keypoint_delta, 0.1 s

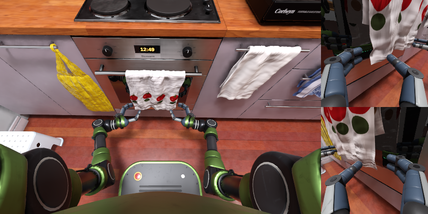R 100 786 438, -64 0 77, 77 0 64, 56, tips 0 -37 145, 12 36 146, -12 36 146. L -166 785 435, 65 0 76, 76 0 -65, 56, tips 0 37 145, 12 -36 147, -12 -36 146. Base. Head 0 60. Camera 1179, 0 87 50, 100 0 0

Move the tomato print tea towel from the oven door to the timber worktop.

R493499501496499498503499504t500500500i500500500m500501499 L508501502503500497496500503t500501500i500499500m500500500 E500500
